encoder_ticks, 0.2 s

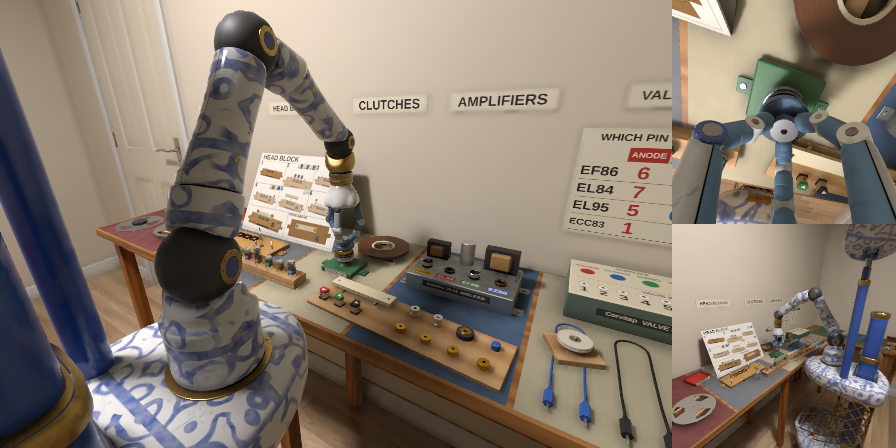R joints -17 26 -11 104 6 50 106, 506 64 875, 0 0 -100, -21 -98 0, 22, tips 0 -19 146, 16 11 146, -16 9 146. Torso joints 458. Base. Camera -157 -395 1220, 76 55 -35, 57 -82 -4
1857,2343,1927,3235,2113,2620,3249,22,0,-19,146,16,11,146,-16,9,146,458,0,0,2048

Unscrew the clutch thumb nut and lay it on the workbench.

1911,2336,1995,3239,2075,2616,2962,7,0,-7,140,0,-1,136,0,1,137,458,0,0,2048
